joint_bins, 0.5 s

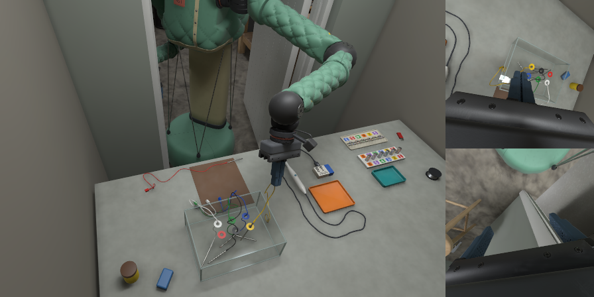R joints -34 4 -11 143 1 -100 1, 305 -158 674, 13 10 -99, -18 98 8, 110. L joints 70 67 -62 85 65 -78 -111, 878 668 1036, 42 18 -89, 75 -62 23, 1. Torso joints 672. Camera 1408 686 1678, -65 -23 -72, -39 92 6

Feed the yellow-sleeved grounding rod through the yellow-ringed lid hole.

127 128 128 129 128 129 128 255 122 104 120 101 108 133 131 7 128
